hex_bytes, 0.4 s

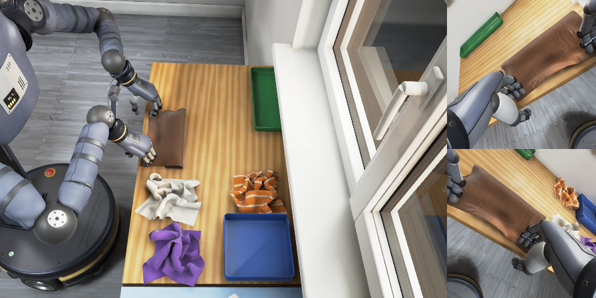R -214 1067 751, -14 99 6, 99 14 1, 33, tips 15 23 124, 21 71 125, 4 71 125, -13 72 122, -28 74 109. L -215 1067 930, -14 99 -6, -99 -14 -1, 33, tips 15 -23 124, 21 -71 125, 4 -71 125, -12 -72 122, -28 -73 109. Base. Camera 1846, 4 80 59, 100 -5 0

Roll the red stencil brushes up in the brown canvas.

80275081B800800800A568008008008008008008008118098008008008008008007FD8AD818800800800A738008008008008008007F37FB7FA800800800800800800800800800
